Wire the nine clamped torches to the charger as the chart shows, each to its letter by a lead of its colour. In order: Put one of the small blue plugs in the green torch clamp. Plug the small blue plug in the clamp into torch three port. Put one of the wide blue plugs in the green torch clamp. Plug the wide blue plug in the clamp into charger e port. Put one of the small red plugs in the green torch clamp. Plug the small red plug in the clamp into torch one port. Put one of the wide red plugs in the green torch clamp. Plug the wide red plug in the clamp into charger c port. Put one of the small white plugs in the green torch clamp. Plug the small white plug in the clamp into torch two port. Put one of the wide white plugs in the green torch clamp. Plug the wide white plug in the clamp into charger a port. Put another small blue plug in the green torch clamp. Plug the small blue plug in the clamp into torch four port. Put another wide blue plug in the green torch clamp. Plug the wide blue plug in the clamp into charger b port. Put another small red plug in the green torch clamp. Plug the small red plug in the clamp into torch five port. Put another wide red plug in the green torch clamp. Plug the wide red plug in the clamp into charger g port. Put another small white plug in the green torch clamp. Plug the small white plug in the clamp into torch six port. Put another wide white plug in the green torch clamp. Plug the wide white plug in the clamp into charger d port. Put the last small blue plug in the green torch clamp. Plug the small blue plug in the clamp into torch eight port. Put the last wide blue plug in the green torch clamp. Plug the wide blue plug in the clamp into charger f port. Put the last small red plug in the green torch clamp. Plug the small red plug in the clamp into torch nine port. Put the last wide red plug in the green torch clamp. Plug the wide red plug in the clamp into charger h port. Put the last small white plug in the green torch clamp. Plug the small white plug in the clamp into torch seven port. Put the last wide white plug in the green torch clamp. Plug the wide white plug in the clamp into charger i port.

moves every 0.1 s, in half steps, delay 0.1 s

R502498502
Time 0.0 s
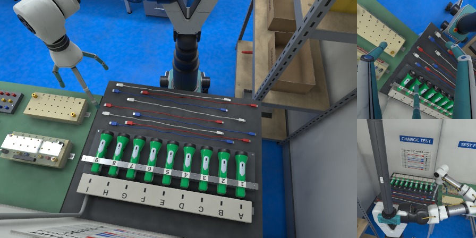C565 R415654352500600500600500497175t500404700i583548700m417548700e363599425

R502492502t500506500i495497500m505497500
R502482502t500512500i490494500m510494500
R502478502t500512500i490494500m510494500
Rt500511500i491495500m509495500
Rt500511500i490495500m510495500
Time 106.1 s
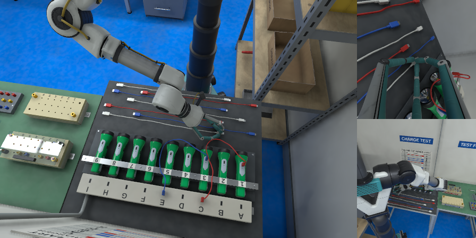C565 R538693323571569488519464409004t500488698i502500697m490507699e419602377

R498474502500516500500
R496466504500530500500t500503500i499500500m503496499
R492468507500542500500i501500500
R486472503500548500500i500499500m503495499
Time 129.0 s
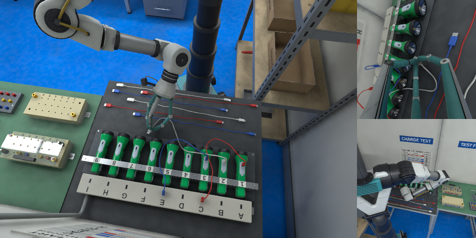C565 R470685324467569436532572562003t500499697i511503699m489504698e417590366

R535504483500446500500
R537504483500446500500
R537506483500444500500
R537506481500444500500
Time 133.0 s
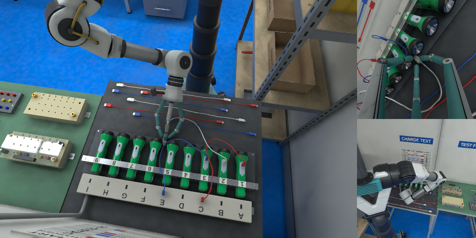C565 R484689317484559421505580559023t500482699i516508699m485509699e423596366

hold
hold
hold
hold
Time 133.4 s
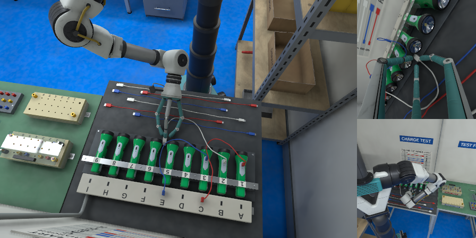C565 R484689319486553417509585553023t500482699i516508699m485509699e423598367

R496504504500494500500t500502500i498500500m501499500
R490512505500488500500t500503499i496498499m505497498
R490516505t500501500i499500500m502499500
R492518503500492500500t500501500i498499500m502499500
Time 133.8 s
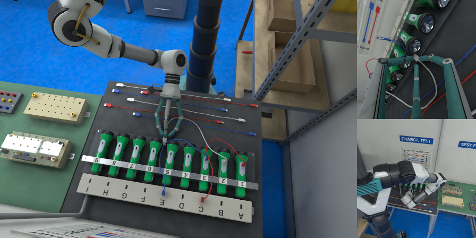C565 R484691319489553416507585553018t500484699i513508699m487507698e422597367

R498512502t500505499i494497498m506497498
Rt500500501i499500500m501500500
R500502502t500503499i496497499m505497499
Rt500500501i501501502m499501502
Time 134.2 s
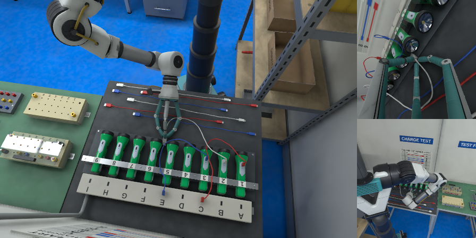C565 R483693319491553416506585553012t500486699i510506698m491506698e422597368

Rt500504501i499500502m501499502
Ri499500501m502499501
Rt500499500i497499501m503498501
Ri496498500m505498500
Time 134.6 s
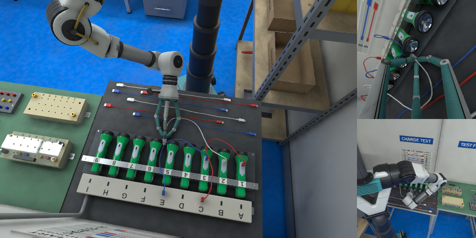C565 R483693319491553416506585553007t500487700i508505699m493504700e422597368

Ri496498500m505498500
Rt500502499i498499499m502499499
Rt500507498i493497497m507496496
Rt500511497i488494495m512493494
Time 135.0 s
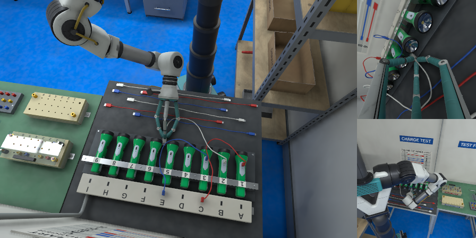C565 R483693319491554416506584553005t500487699i507503700m494503700e422597368

Rt500511496i486493494m514492493
R502496504m513493494
R503492508
R503486514t500508498
